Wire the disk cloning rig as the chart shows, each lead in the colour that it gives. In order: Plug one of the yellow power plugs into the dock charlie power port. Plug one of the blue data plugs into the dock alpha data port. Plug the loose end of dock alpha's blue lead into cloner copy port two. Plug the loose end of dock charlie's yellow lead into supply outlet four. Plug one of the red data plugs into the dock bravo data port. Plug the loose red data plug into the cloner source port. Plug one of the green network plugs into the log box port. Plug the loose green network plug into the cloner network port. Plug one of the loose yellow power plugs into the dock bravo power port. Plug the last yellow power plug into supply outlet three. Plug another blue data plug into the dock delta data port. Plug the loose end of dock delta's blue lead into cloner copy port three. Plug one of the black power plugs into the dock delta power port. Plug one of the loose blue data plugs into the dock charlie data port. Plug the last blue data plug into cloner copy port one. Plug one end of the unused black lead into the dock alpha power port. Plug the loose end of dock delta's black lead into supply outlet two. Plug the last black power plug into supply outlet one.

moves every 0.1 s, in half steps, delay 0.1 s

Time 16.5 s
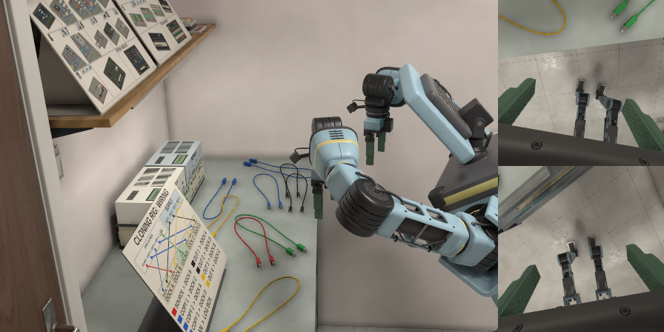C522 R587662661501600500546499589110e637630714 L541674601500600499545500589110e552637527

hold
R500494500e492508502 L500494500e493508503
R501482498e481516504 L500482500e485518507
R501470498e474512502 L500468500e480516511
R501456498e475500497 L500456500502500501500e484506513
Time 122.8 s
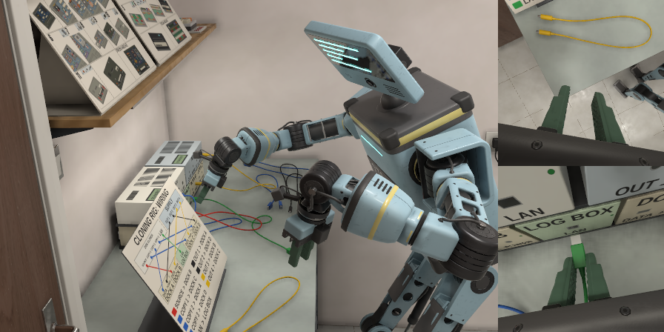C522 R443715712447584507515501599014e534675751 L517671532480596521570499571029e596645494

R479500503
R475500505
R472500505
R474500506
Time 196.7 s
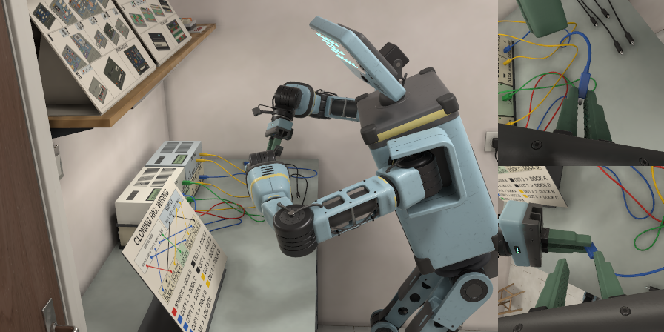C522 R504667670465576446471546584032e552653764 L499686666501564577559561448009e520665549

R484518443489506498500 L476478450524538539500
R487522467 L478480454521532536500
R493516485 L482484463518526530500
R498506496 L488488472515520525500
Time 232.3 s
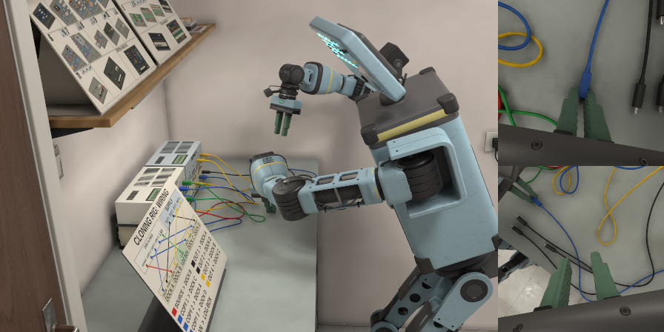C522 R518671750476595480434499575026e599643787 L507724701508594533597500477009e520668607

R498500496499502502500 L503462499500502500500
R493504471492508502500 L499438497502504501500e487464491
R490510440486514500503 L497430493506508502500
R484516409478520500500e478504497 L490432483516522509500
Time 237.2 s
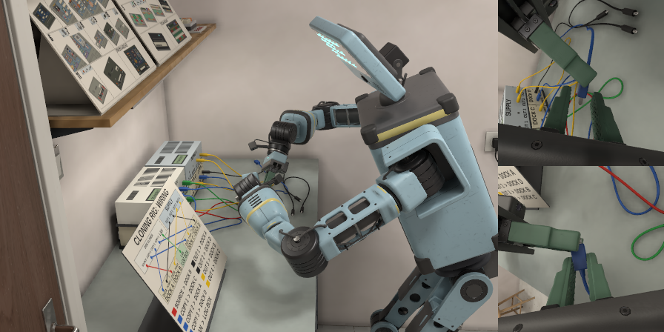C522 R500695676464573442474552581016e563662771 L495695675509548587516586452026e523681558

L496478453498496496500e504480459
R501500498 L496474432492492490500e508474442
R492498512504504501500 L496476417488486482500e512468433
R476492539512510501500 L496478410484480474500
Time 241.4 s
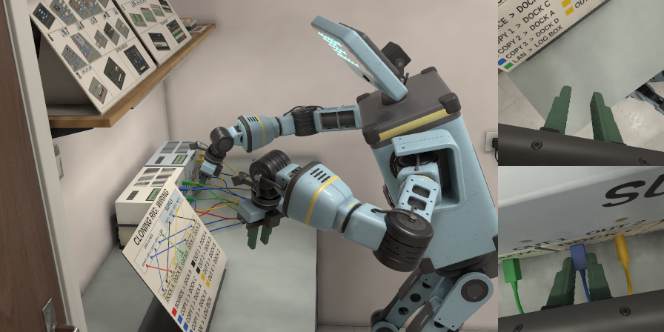C522 R442715733454588506514501599016e541659748 L495672553484596524582500557026e565643501

R497502501
R500500500
R503500499
hold
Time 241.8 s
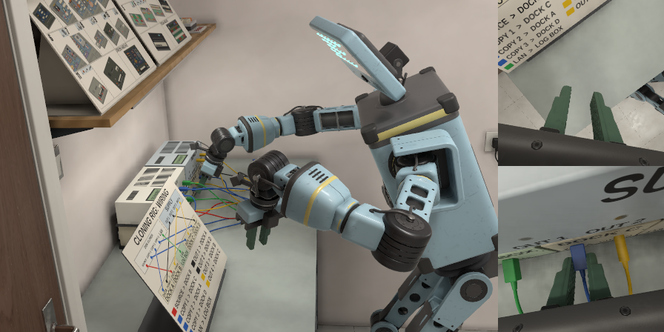C522 R442715733452587506514501599016e542660750 L494672553484596524582500557026e565643501

hold
R490500500
R477500501
R476500503
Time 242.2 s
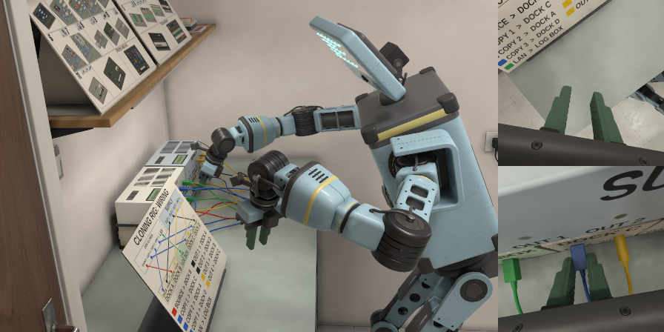C522 R442715733452588506514501599016e541660748 L494672553484596524582500557026e565643501

R478500504 L494502501
R486500503
R494500501501500506517
R496500502
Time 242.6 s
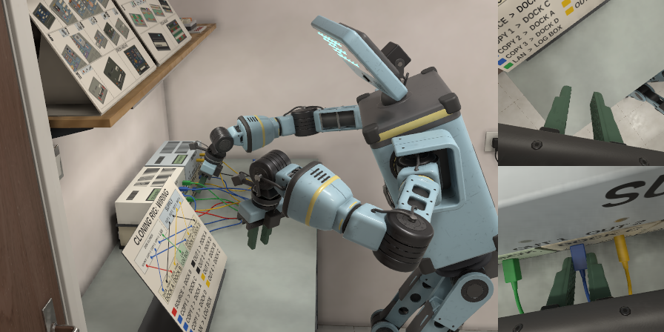C522 R442715733453588506514501599016e542660749 L494672553484596524582500557026e565643501

R494500501499500504500
hold
R503496499
R511482498
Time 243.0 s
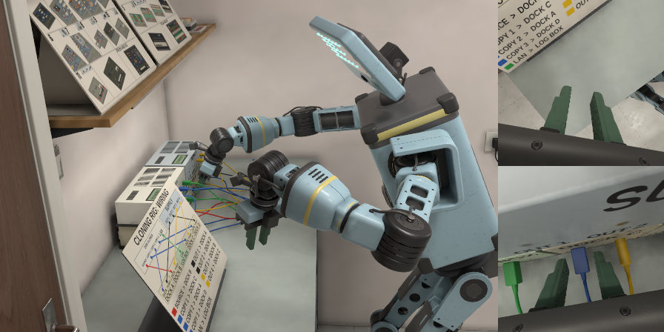C522 R441715733452587506514501599033e542660749 L494672553484596524582500557026e565643501

R521462497
R531440497e518470537
R539430495e523464540
R545426502500502500500
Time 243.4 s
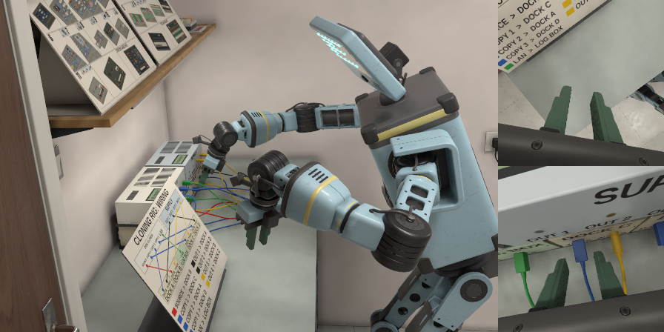C522 R446706733451587506514501599033e546655756 L494672553484596524582500557026e565643501

R550426512501506498496
R557438534499514497500
R561452556498520496496
R563472577498526496500
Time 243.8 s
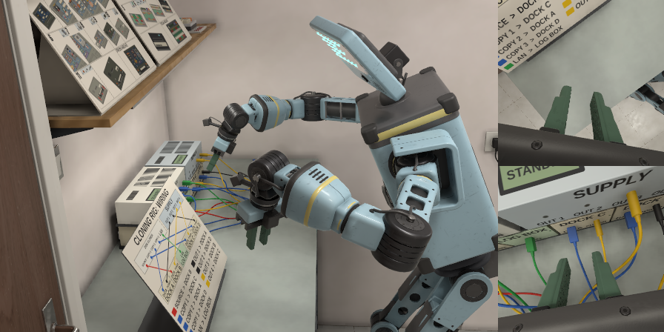C522 R457691737452587509521501598025e554649766 L494672553484596524582500557026e565643501

R560488590498530496496
R557506597499534497500e554492542
R554516602499534497495
R551520605501534498500
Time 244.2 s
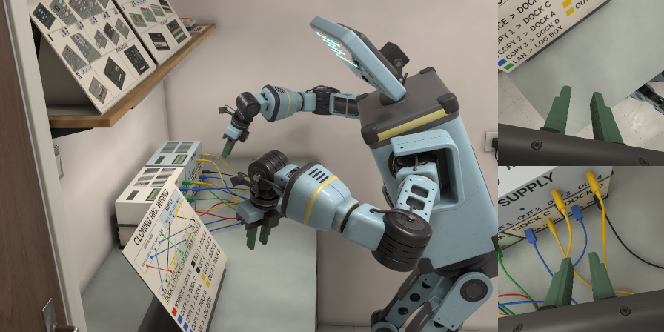C522 R470690757457589519543502590016e566648775 L494672553484596524582499557026e565643501

R549522606501536498496
R550524604503536499500
R550524604503534499497
R548524603503534502500e542498519
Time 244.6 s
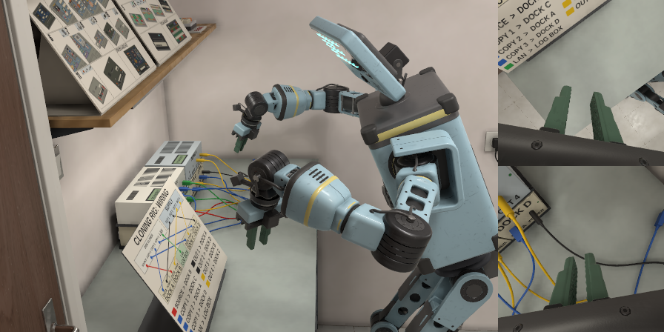C522 R481694779464589530565501576008e577650781 L494672553484596524582500557026e565643501

R545526601503534502500e536496515
R543526597503532502500
R540530593502530504492
R533534586504526505500
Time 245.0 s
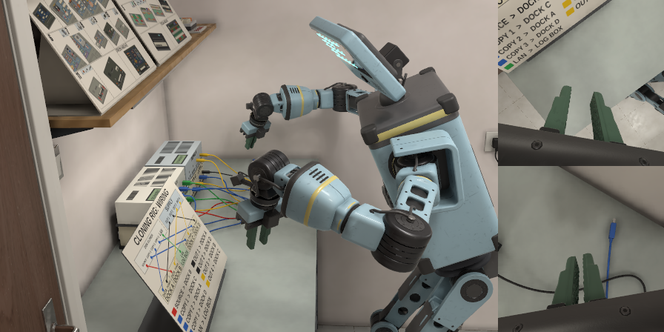C522 R491700801471587539581501558001e584650783 L494672553484596524582500557026e565643501

R525534573505520503500
R509536550
R497534529500504500500
R495522511
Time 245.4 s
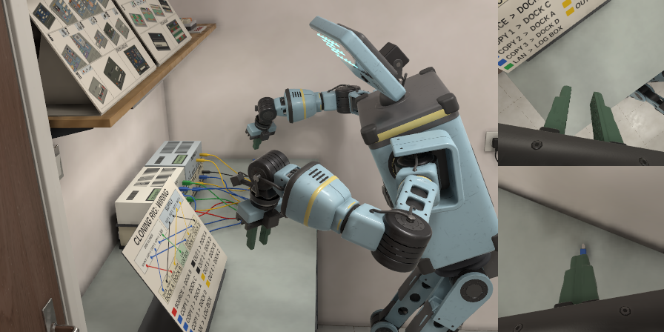C522 R495706814474586544588501548000e585651784 L494672553484596524582500557026e565643501

hold
hold
R500500500
R498502499
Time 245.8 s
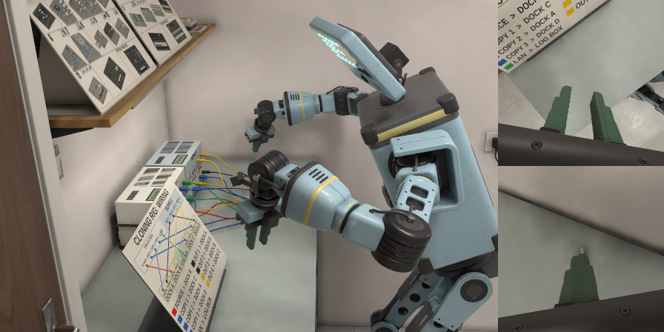C522 R495709816475586544588501548000e584652783 L494672553484596524582500557026e565643501

R499510494500506500500
R502520489500512500500
R503530485500516500500
R504532483500518500500
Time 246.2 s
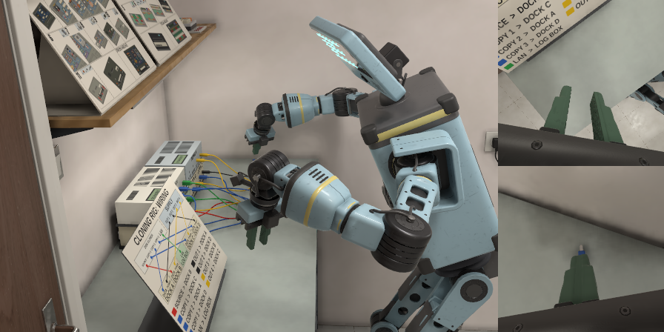C522 R495713814478586545591502541000e582654782 L494672553484596524582500557026e565643501

R505528486500518500500
R502522489502514501521
hold
R501504498
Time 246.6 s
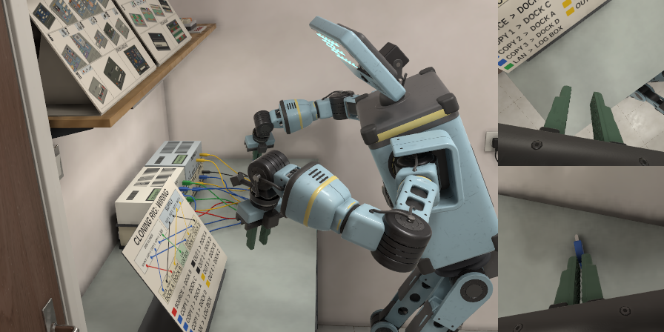C522 R495718811482586548595502532019e580656781 L494672553484596524582500557026e565643501

hold
R499502502
R497512508
R497524512
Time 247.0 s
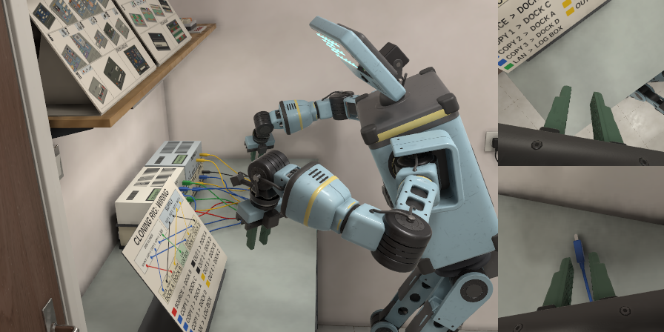C522 R495719812482586548595502532021e580656781 L494672553484596524582500557026e565643501

R497526512e489502495
R496520509
R497510505500500500500
hold
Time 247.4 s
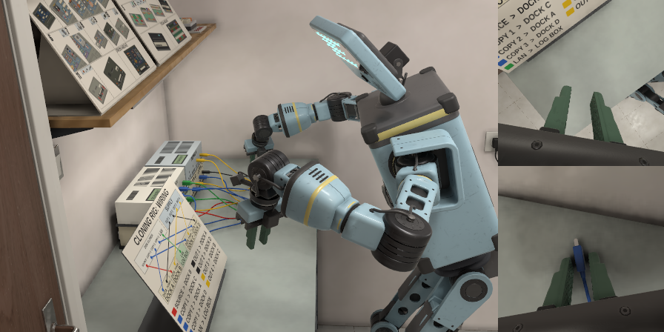C522 R494723814482586548595502532021e578657780 L494672553484596524582500557026e565643501

R502504501
R502504501498500499479
hold
hold
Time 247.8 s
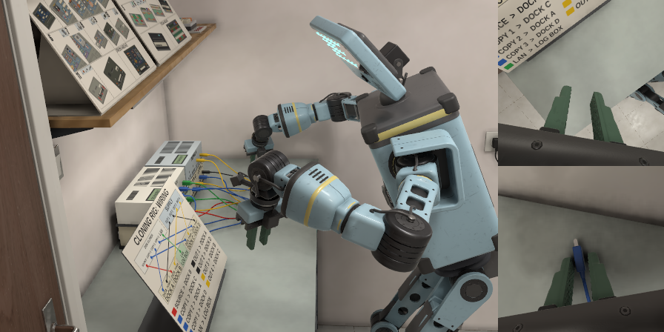C522 R494723814483586547595502532010e578657780 L494672553484596524582500557026e565643501

hold
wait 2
R499484497500500500506
R498466489499496497500
R499458466495480489500
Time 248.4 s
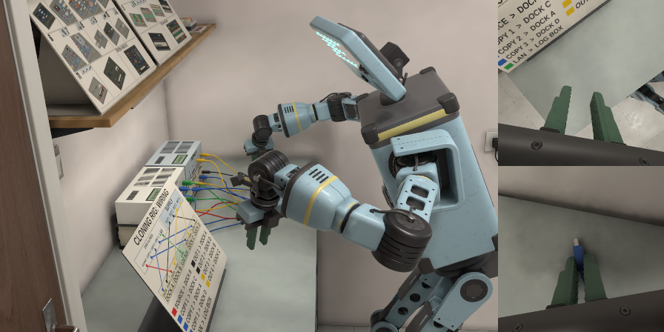C522 R494722814483586547595502532009e578657780 L494672553484596524582500557026e565643501

R503464439491464482500
R509476424487452479500
R509484419487448479500
R511490420486446481500
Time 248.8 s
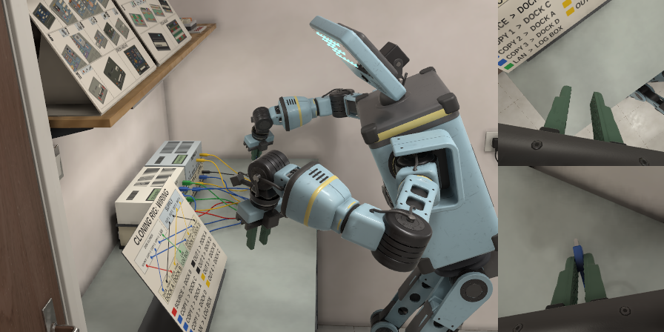C522 R495714801482591537582493558009e582653782 L494672553484596524582500557026e565643501

R510492417485446483500
R510496417487444484500
R510496417487442487500e505490503
R510498417486442488500
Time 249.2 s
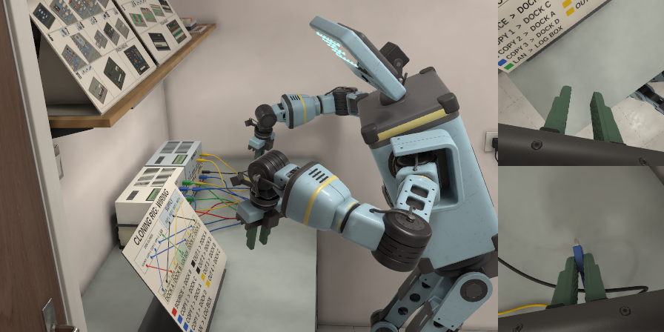C522 R497712783481596521550491586009e583652783 L494672553484596524582500557026e565643501

R510496417485442490500
R510496417486442493500
R512496416486442495500
R512496416487442498500
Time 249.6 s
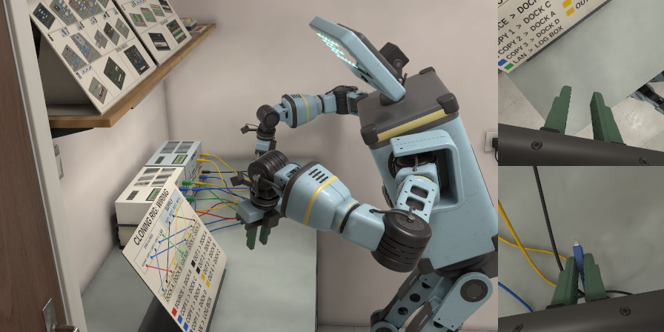C522 R500712765482598504509498600009e583652783 L494672553484596524582500557026e565643501

R512496416486442500500
R510496417485442504500
R509496416485442507500e494498498
R510496417485442507500
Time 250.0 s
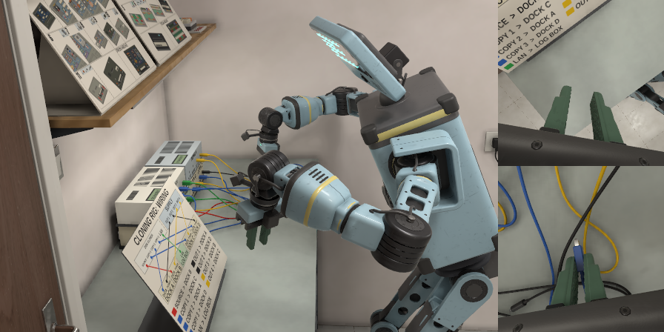C522 R502711747482597487466507594009e583652783 L494672553484596524582500557026e565643501

R510496417486442510500
R510498417485444511500
R511498420485444514500
R511500420486446517500
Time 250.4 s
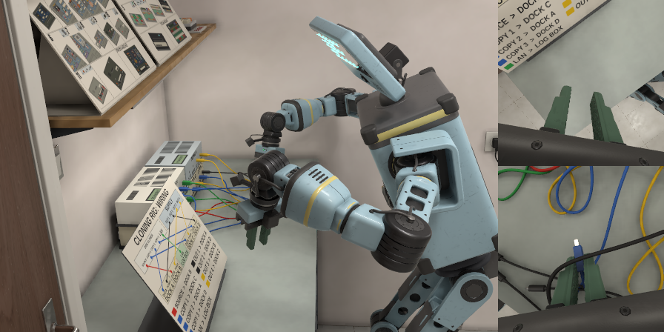C522 R504710729484594470430510570009e580654781 L494672553484596524582500557026e565643501

R511504423486450517500
R512510426486452517500
R511514430488456518500
R510524444490464518500e488514492
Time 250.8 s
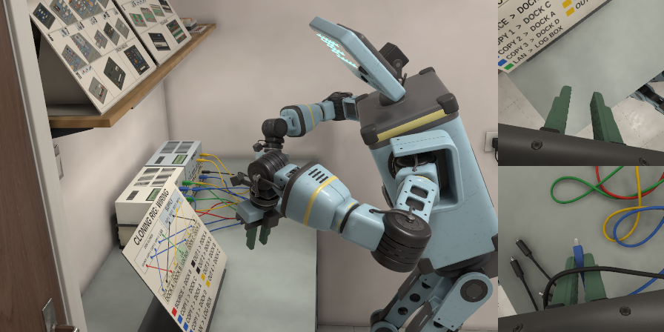C522 R506711713486588455408505539009e577658780 L494672553484596524582500557026e565643501

R507532458494474513500
R503538478495486507500
R503540492
R501534498
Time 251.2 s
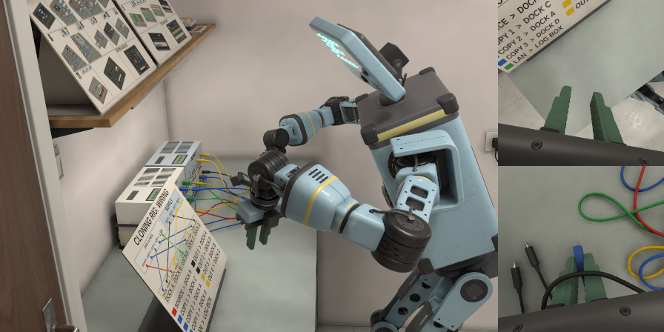C522 R507718706487585449403499524009e576662778 L494672553484596524582500557026e565643501

R500524500
R499512502
hold
R500502500
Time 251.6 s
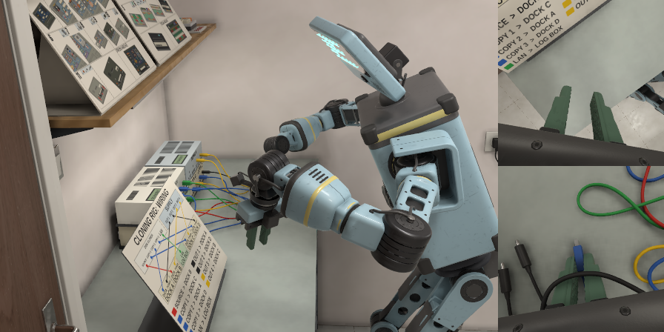C522 R507722706486585449403499524009e576663778 L494672553484596524582500557026e565643501

hold
R502502501500500500517
hold
hold
hold
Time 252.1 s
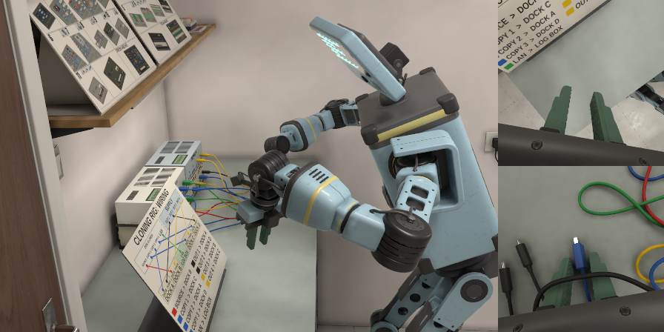C522 R508722706486585449403499524026e576663778 L494672553484596524582500557026e565643501

R496498502 L499502504
R499482512 L501506530500504500500
R504460522 L504512561500510500497e469500513
R510440536500502500500 L507520592500516500500e455500520
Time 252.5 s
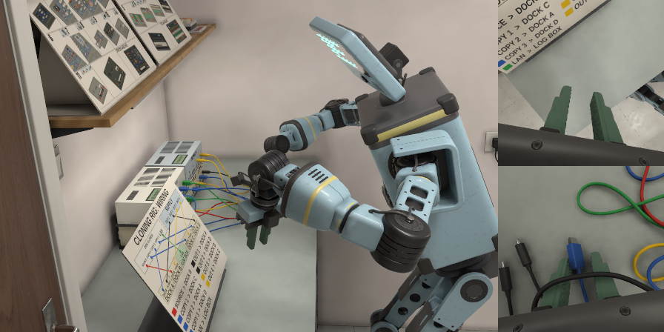C522 R508720707486585450403499524026e578661779 L494673557485596524583499555025e562643502

R510426546501504498500 L511524612500520500497e437510532
R512420557505510496500 L511526619500520500500e430516539
R513418562508516496500 L510526620501520498500e424516547
R517418567510524492500 L511526622501520498500
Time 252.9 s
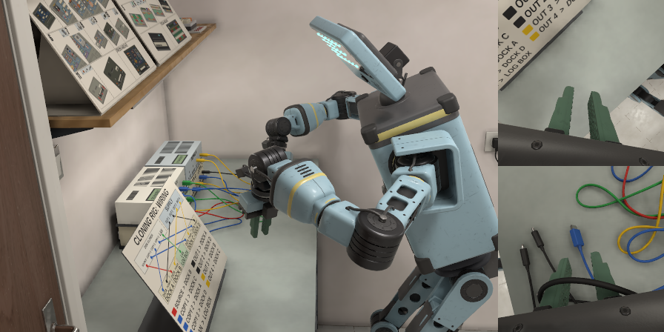C522 R510704718485587452404499529026e586653783 L496678581488596526590500543020e547646510

R518420573511530491500 L512526620500520500496
R517418577513536492500 L511524619500520500500
R518420580514540490500 L511526619500520500500
R517426577515542493500 L510526620503520499500e432514585
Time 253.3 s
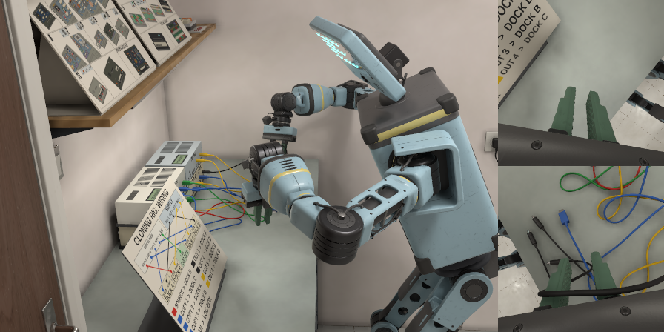C522 R514686734480591464414502551026e594646786 L499683607493596527596499529016e531650526

R515432573513540495500 L510526620503520499495e439512589
R514444561511534495500 L511526619502520501500e444514595
R510456546508526496500 L512526620502520501500e451516600
R505478525506514499500 L510526620503520499500e459516603
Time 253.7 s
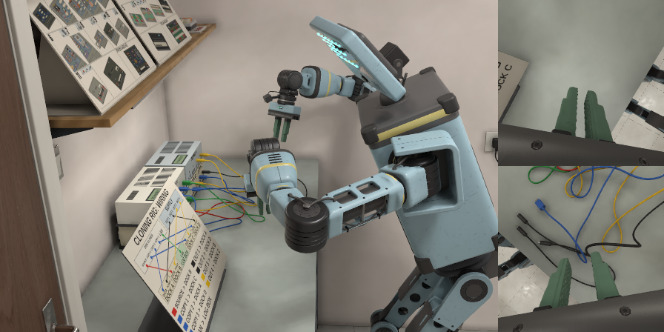C522 R517673748476595478431500573026e599642787 L501689633497596529599499514011e518653547

R502492508 L510524620504520501500e467514606
L511526619504520501500e475514607
L511526619504520501496
L509524618503520502500
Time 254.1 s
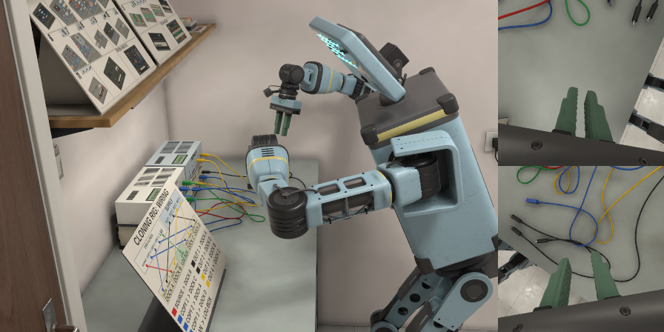C522 R518671750475595480434499575026e600642787 L503695659502595531600498499011e513656570

L510526616503520502500
L511528612504518501500
L508530605503516499495
L508532595503514502500e517506592
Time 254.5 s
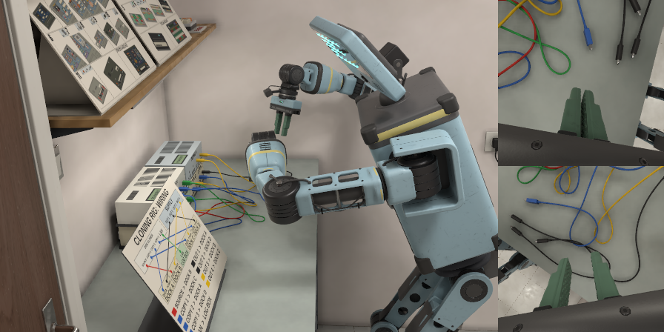C522 R518671750476595480434499575026e600642787 L505700681506595532599499486004e513659587

L507534582503512502500e519506578
L503536556503508499500e517512553
L501536530
L499522512502500501500
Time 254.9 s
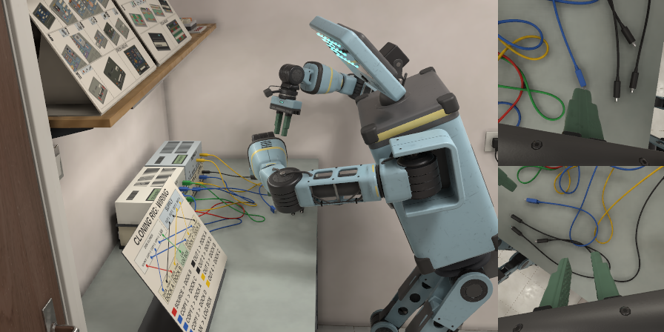C522 R518671750476595480434499575026e600642787 L507707698509594532597499477000e517661604

hold
hold
hold
hold
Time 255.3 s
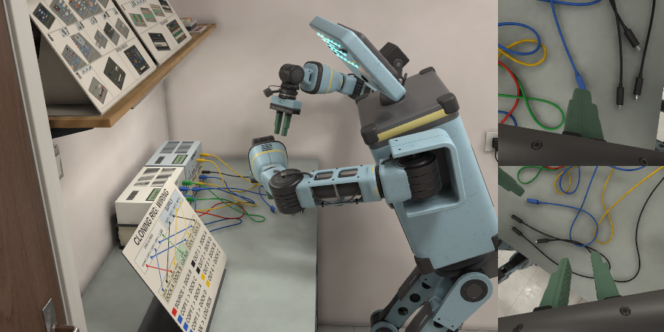C522 R518671750476595480434499575026e600642787 L507710699508594533597500477000e518662606

hold
hold
L498498499
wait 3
L503508499500488500500
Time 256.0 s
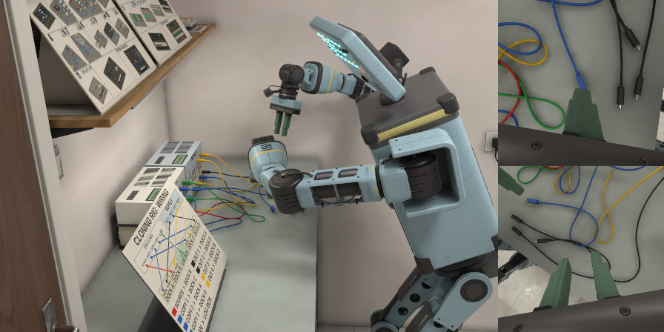C522 R518671750476595480434499575026e600642787 L507710699508594533597500477000e518662606

L505516496497472501500
L509524494497460501500
L510526492498452499500
L510528492500450500500
